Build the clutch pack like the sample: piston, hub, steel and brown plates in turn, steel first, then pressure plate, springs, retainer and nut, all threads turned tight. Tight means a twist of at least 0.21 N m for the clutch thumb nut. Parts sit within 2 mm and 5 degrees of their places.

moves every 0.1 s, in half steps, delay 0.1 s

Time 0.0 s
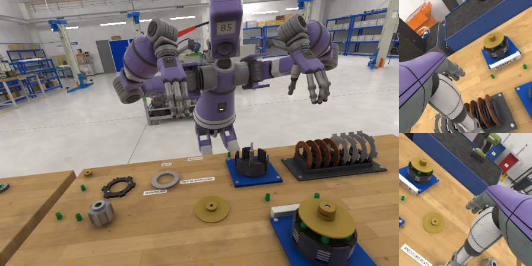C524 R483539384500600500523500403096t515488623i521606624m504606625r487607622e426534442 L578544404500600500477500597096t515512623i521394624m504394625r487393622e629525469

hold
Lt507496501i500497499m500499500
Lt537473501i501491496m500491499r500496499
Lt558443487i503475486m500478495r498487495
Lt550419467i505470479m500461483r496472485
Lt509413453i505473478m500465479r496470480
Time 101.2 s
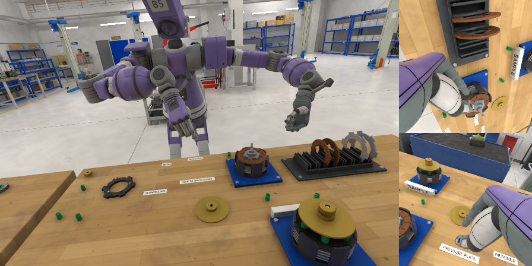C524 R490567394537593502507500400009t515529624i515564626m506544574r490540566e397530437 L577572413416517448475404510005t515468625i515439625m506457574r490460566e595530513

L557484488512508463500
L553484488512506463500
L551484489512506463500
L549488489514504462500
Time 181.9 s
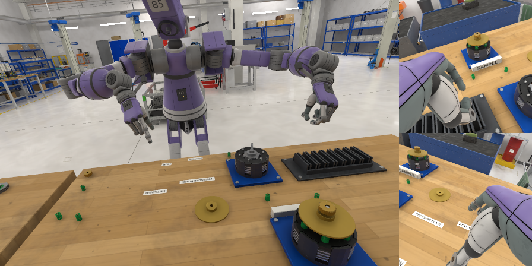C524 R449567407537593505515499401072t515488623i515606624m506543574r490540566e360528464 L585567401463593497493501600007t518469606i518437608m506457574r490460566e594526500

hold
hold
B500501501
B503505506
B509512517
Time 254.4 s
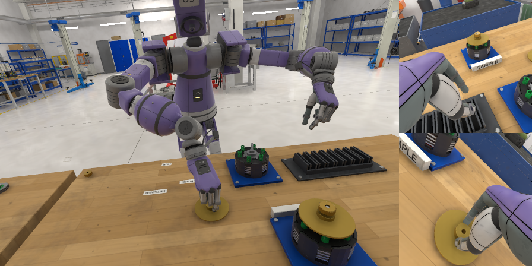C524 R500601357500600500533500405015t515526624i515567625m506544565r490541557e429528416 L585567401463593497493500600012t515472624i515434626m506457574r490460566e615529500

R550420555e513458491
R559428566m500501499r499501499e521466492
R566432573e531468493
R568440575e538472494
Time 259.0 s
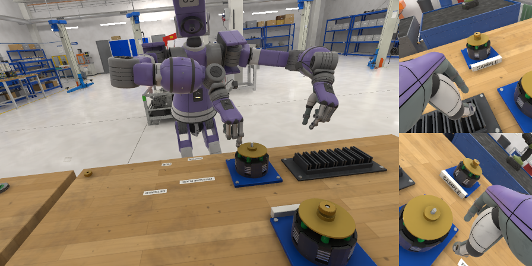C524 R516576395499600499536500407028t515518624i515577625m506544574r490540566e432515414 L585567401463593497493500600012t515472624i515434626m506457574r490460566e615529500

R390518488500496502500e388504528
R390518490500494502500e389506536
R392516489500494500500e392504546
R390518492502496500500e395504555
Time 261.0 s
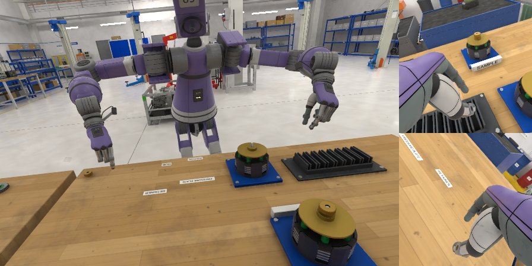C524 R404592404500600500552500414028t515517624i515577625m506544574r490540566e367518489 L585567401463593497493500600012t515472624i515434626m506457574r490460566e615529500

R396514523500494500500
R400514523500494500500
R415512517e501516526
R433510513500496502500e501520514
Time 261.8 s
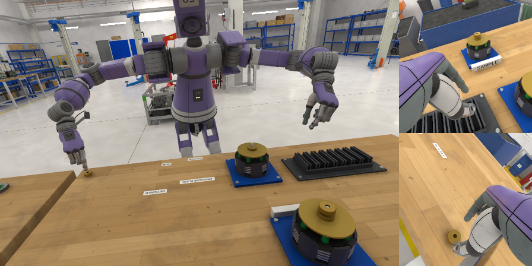C524 R379596410499600500556500417028t515517624i515577625m506544574r490540566e368521497 L585567401463593497493500600012t515472624i515434626m506457574r490460566e615529500

hold
R500512500
R500524500
R500530498
R500530498
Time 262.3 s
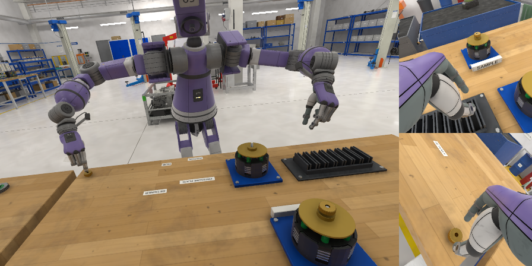C524 R378599410499600500556500417028t515517624i515577625m506544574r490540566e368522495 L585567401463593497493500600012t515472624i515434626m506457574r490460566e615529500

R500532500
R500528500
R500516500
R500506500
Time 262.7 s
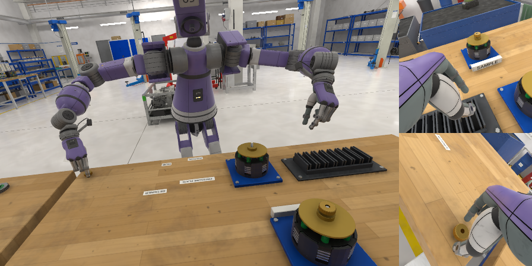C524 R378605410499600500556500417028t515517624i515577625m506544574r490540566e368522493 L585567401463593497493500600012t515472624i515434626m506457574r490460566e615529500

hold
Rt500502500i500498500
Rt500508500i500492500
Rt500512500i500488500
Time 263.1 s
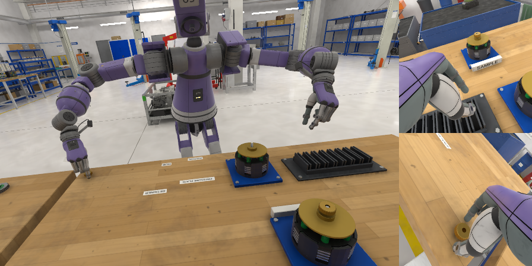C524 R378605410499600500556500417024t515520624i515574625m506544574r490540566e368522493 L585567401463593497493500600012t515472624i515434626m506457574r490460566e615529500

Rt500511500i500488500
Rt500501500i500498500
Rt500504498i501495498m500500499r500500499
Rt501509497i502491497m500500497r500500497
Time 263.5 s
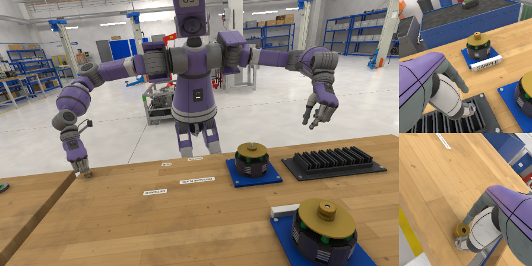C524 R379605410499600500556500417015t515526624i515567625m506544574r490540566e368522493 L585567401463593497493500600012t515472624i515434626m506457574r490460566e615529500

Rt501511497
Ri501491498m500500497r500500497
Rm500500497r500500497
Rm500500497
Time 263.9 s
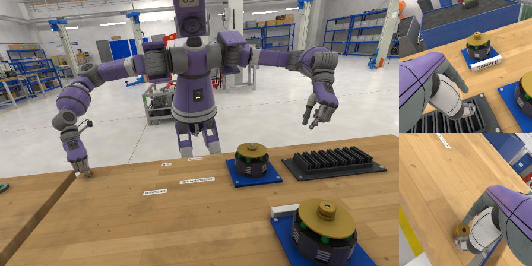C524 R378605410499600500556500417013t515527624i516566625m507544570r490540562e368522493 L585567401463593497493500600012t515472624i515434626m506457574r490460566e615529500

Rm500500497r500500497
hold
R500496500m500500497r500501497
R506478499500498498500
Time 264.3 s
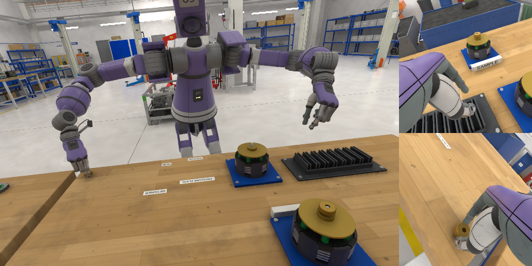C524 R378605410499600500556500417013t515527624i515566625m507544567r490540558e368522493 L585567401463593497493500600012t515472624i515434626m506457574r490460566e615529500

R516458500m500500497
R546448497500498500500m500501498r500501499
R576450496500496500500
R596460494500494500500e499488494
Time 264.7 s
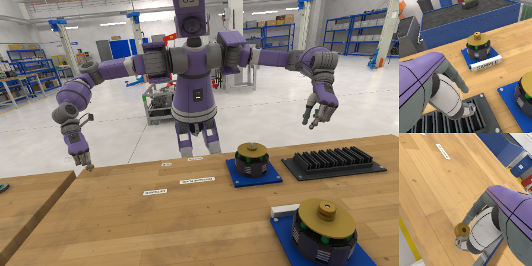C524 R387595409500600500557500418013t515527624i515566625m507545564r490542557e367519495 L585567401463593497493500600012t515472624i515434626m506457574r490460566e615529500

R606472493m500501499r500501499
R610478492500496500500
R610482494500494498500
R610482494500494498500
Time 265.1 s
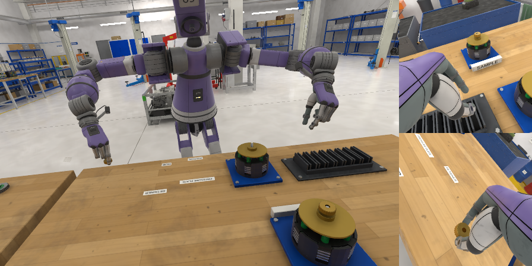C524 R409590407499600500560500420014t515527624i515566625m507545563r490543556e367517490 L585567401463593497493500600012t515472624i515434626m506457574r490460566e615529500

R612480494500494498500
R614480494500494498500
R610482494
R610482494500496500500
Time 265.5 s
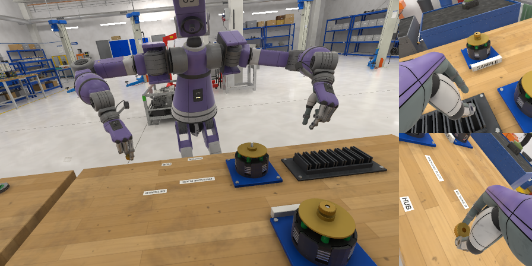C524 R432587406500600500563500423014t515527624i515566625m507546563r490543556e369517477 L585567401463593497493500600012t515472624i515434626m506457574r490460566e615529500

R612480494500496500500
R612480494500494498500
R612480494500494498500e542498401
R610482494e552498400
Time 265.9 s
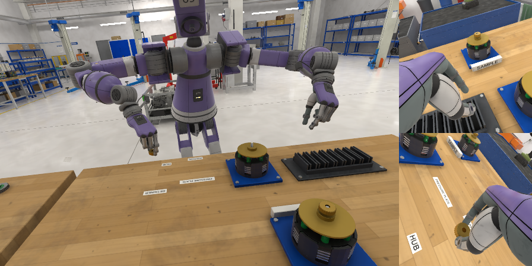C524 R455583404500600500567500425014t515527624i515566625m507546563r490543556e375518458 L585567401463593497493500600012t515472624i515434626m506457574r490460566e615529500

R608480493500496500500e560494401
R612482496502494500500e570496402
R612480492500494500500e580492405
R612482494500494498500
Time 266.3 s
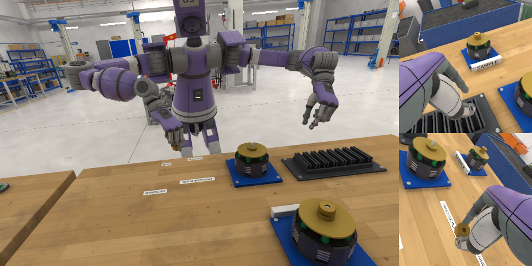C524 R477579402500600500569500428014t515527624i515566625m507546563r490543556e388516438 L585567401463593497493500600012t515472624i515434626m506457574r490460566e615529500

R610482494
R610478494500496498500
R610482494500494500500
R612482494498494500500e605488445
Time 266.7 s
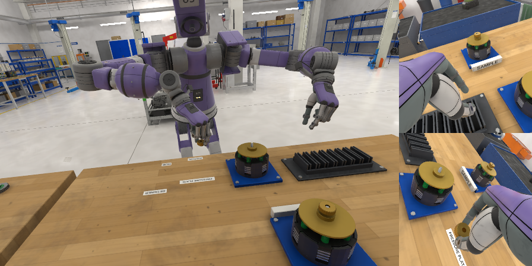C524 R500575401500600500572500430014t515527624i515566625m507546563r490543556e407516423 L585567401463593497493500600012t515472624i515434626m506457574r490460566e615529500

R612480494498494500500e608486454
R610480494e607488465
R608482495500496498500e604492475
R600488495500494498500
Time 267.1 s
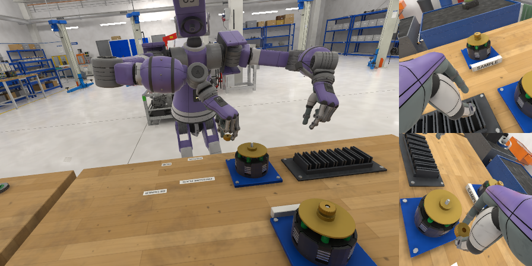C524 R523571399500600500574500433014t515527624i515566625m507546563r490543556e429513415 L585567401463593497493500600012t515472624i515434626m506457574r490460566e615529500

R588496495
R564510497500496500500
R540520498
R516516498
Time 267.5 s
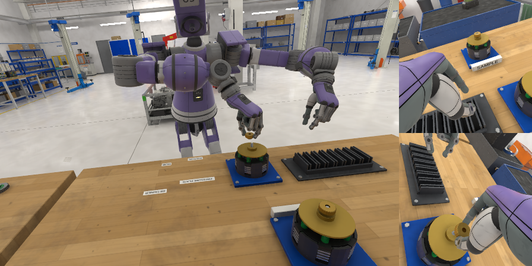C524 R537573398500600500576500435014t515527624i515566625m507546563r490543556e443515413 L585567401463593497493500600012t515472624i515434626m506457574r490460566e615529500

hold
R500500500
hold
R500500500498500500500
R500504498496500502500
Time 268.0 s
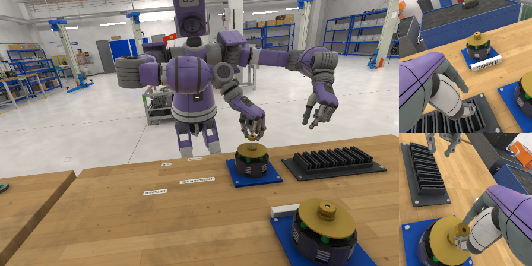C524 R538574398500600500576500435014t515527624i515566625m507546563r490543556e443516413 L585567401463593497493500600012t515472624i515434626m506457574r490460566e615529500

R498508496494500505500
R498512496
R500512498
R500512500
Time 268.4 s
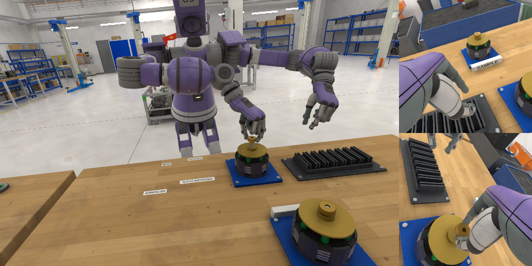C524 R537576398498600497576500435014t515527624i515566625m507546563r490543556e444516413 L585567401463593497493500600012t515472624i515434626m506457574r490460566e615529500

R500510500
R500510500
R500512500
R500510502
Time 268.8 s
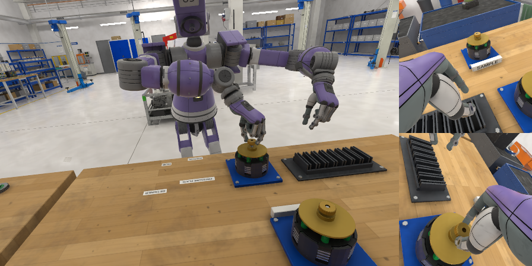C524 R537578398498600497576500435014t515527624i515566625m507546563r490543556e444518413 L585567401463593497493500600012t515472624i515434626m506457574r490460566e615529500

hold
R500500500
hold
hold
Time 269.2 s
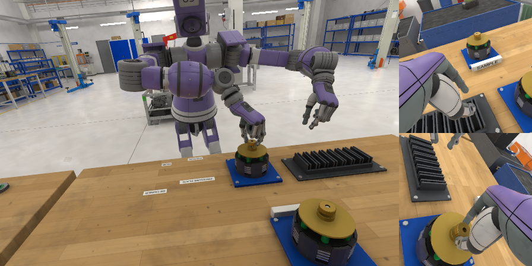C524 R537578398498600497576500435014t515527624i515566625m507546563r490543556e444518413 L585567401463593497493500600012t515472624i515434626m506457574r490460566e615529500

hold
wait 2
R500500500500524500500t502509498i501490497
R500500500500548500500
R500500500498558500500
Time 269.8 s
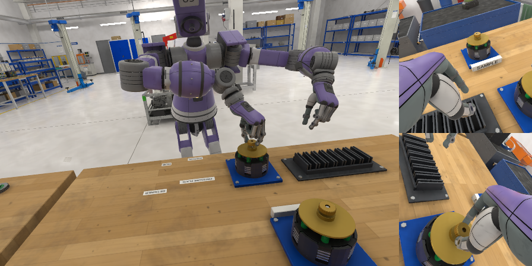C524 R537578398498600498564500424014t515527624i515566625m507546563r490543556e447519413 L585567401463593497493500600012t515472624i515434626m506457574r490460566e615529500

R500500500498558498500
R500500500498560498500e547502505
R500500500498560498500
R500500502498558500500
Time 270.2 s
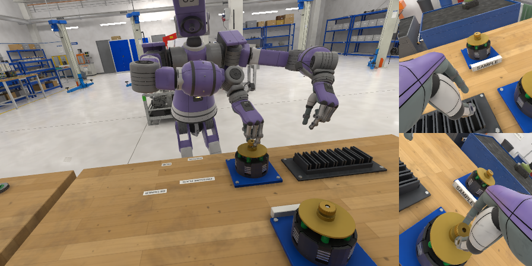C524 R537578398498600497528498404014t516527624i515566625m507546563r490543556e456520414 L585567401463593497493500600012t515472624i515434626m506457574r490460566e615529500

R500500502498556500500t501507499i501493499
R500500500498536500500t500502500i500498500
R500500500500514500500t500499500i500500499
Rt500499500i500501500
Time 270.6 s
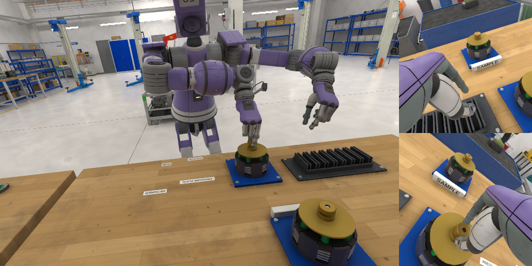C524 R537578398497600497502497400015t515526624i515567625m507545563r490543556e463522415 L585567401463593497493500600012t515472624i515434626m506457574r490460566e615529500

Rt500498500i500502500
Rt500497500i500502500
Rt500494500i500505500m500499502r500499502
Rt500494500i500506500m500499505r500499505
Rt500495500m500500506r500499505
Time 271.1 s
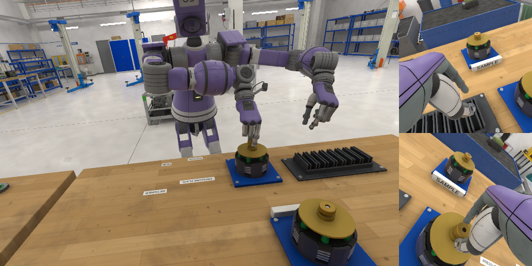C524 R537578398497600498502498400022t515522624i515572625m507545564r490542557e463522415 L585567401463593497493500600012t515472624i515434626m506457574r490460566e615529500

Ri500503500m500500506r500499506
R498500502m500500505r500499505
R490502517502498498500m500499505r500499504e488496497
R481504532506494495500e475498495
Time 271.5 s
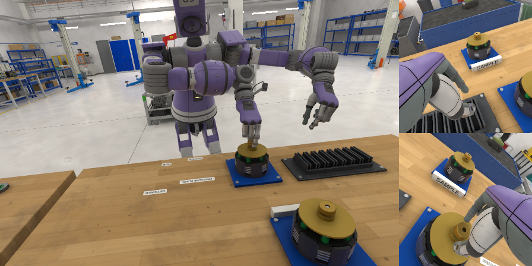C524 R537578398497600498502498400027t515518624i515576625m507544571r490541564e462522415 L585567401463593497493500600012t515472624i515434626m506457574r490460566e615529500

R478502535506492497500r500500501
R479502532504492500500r500500501
R488502541500492500500i501494500
R499502550500492500500i502492500
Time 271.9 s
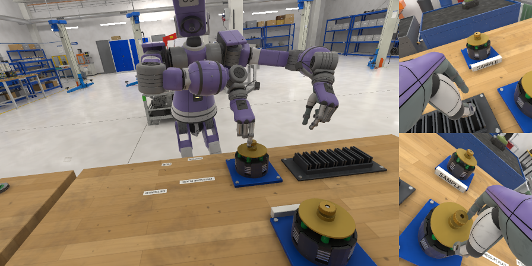C524 R533579404499600500507500400030t515518624i514582625m507544574r490540566e457522414 L585567401463593497493500600012t515472624i515434626m506457574r490460566e615529500

R525500542500492500500i502493500
R546500517502492500500i501497500
R540500484500492500500i500501500e527494505
R522500461500492500500e506490499
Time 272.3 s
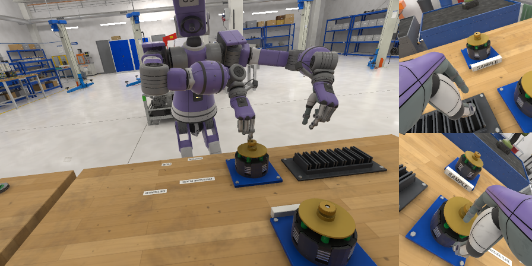C524 R538579411500600500512500401026t515518624i516574625m507544574r490540566e463522416 L585567401463593497493500600012t515472624i515434626m506457574r490460566e615529500

R501500456500492500500i499502500
R488500461500494500500i499506501
R471500469500494500500i498507501
R455502479500496502500i497508501
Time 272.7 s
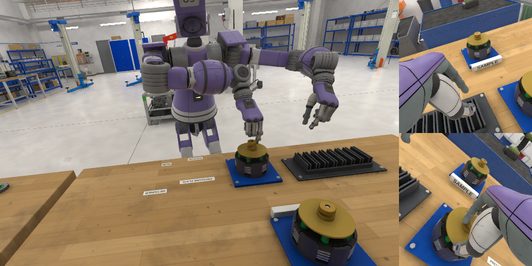C524 R540579404500600500519500402025t515518624i517573625m507544574r490540566e459521415 L586567401463593497493500600012t515472624i515434626m506457574r490460566e615529500

R451502495500496502500i496504500
R462502518500494500500i497495499
R476500539500494500500i499493499
R491500547500494500500i500492499e496496500
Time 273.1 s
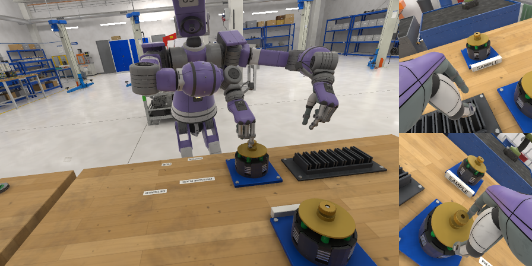C524 R531579404500600500523500403031t515518624i513583625m507544574r490540566e452522414 L585567401463593497493500600012t515472624i515434626m506457574r490460566e615529500

R519500542500492500500i501492500
R543500528500490500500i502493500
R546502493500492502500i501497500
R530500465500492502500i501500500
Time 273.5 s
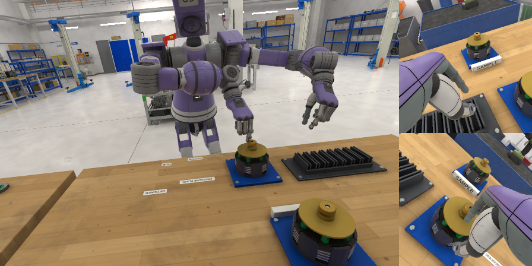C524 R536579411500600500528500404027t515518624i514575625m507544574r490540566e457521414 L585567401463593497493500600012t515472624i515434626m506457574r490460566e615529500

R509500457500492500500i500502500
R492500461500492498500i500507501
R474500467500494500500i499509501
R459500472500496500500i497510501e455492493
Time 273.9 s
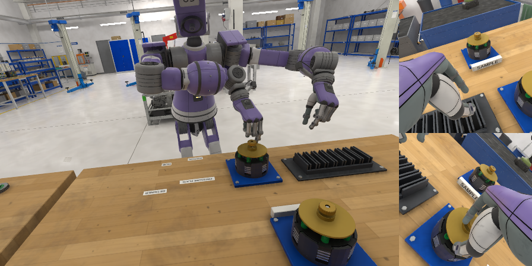C524 R539579404500600500535500406025t515518624i518571625m507544574r490540566e455521414 L585567401463593497493500600012t515472624i515434626m506457574r490460566e615529500

R450502487500496502500i496506500e453490495
R457502511500494500500i497497500
R469500533500494500500i499494500
R483504546500494500500i500492500
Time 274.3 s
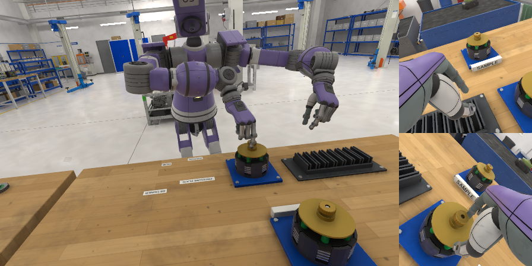C524 R531579403500600500538500408031t515518624i514584626m507544574r490540566e446520413 L585567401463593497493500600012t515472624i515434626m506457574r490460566e615528500

R513502545500492500500i501490500
R538500534502490500500i502491499
R547500503502492500500i502495499
R537502470500492502500i501500500e520494500
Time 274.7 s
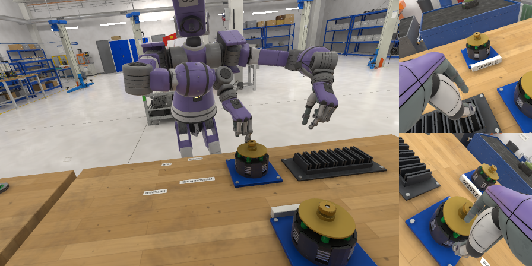C524 R534579411500600500543500410026t515518624i514574625m507544574r490540566e451521414 L585567401463593497493500600012t515472624i515434626m506457574r490460566e615529500

R518500458500492500500i500502501e504490500
R498500460500494500500i499507501
R478500464500494500500i499508501
R463500470498494500500i497508500
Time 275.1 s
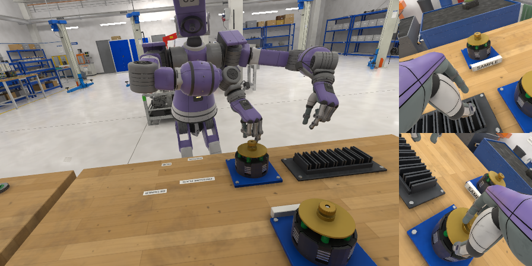C524 R538579404500600501549501413026t515518624i517573625m507544574r490540566e450520414 L585567401463593497493500600012t515472624i515434626m506457574r490460566e615529500

R454502483498496500500i498503500
R458502506500496500500i497495499
R467502530500494500500i499493500
R477500545500492502500i500492500
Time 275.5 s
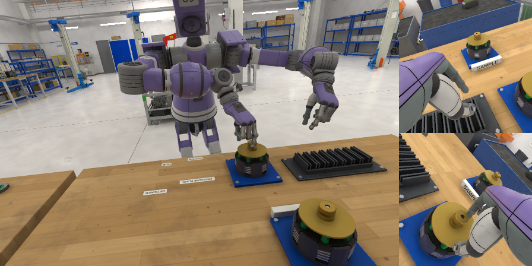C524 R530579402500600500552500415031t515518624i513583625m507544574r490540566e442520413 L585567401463593497493500600012t515472624i515434626m506457574r490460566e615529500

R503502546502492502500i502491500
R532500539502492500500i502492500e532496499
R545502507500492500500i501496500
R540500480500492500500i501500500
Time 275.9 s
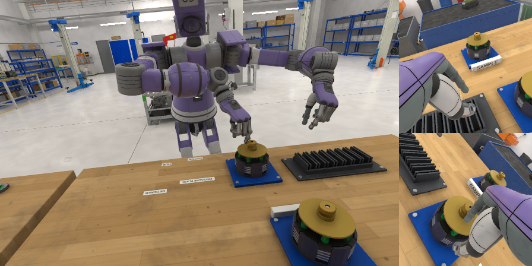C524 R532579410500600500556500417026t515518624i515574625m507544574r490540566e446520413 L585567401463593497493500600012t515472624i515434626m506457574r490460566e615529500

R522500476i500502500
Ri500506500
Ri499508500
Ri499509500
